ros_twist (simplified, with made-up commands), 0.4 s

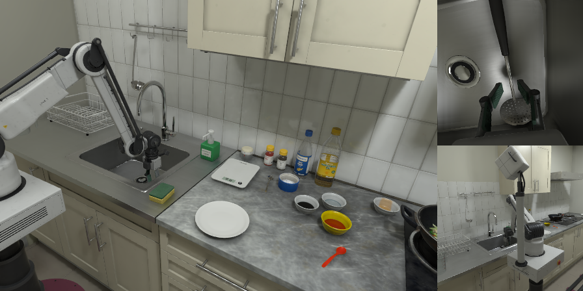R 610 -209 736, 0 0 -100, -7 -100 0, 34. Base. Camera -351 -1033 1571, 81 39 -44, 46 -89 6

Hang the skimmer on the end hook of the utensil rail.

twist: {linear: {x: -0.008, y: -0.001, z: -0.024}, angular: {x: 0.00, y: 0.00, z: 0.00}}
gripper: {position: 0.034}
cmd_vel: {linear: {x: 0.000, y: 0.000}, angular: {z: 0.000}}
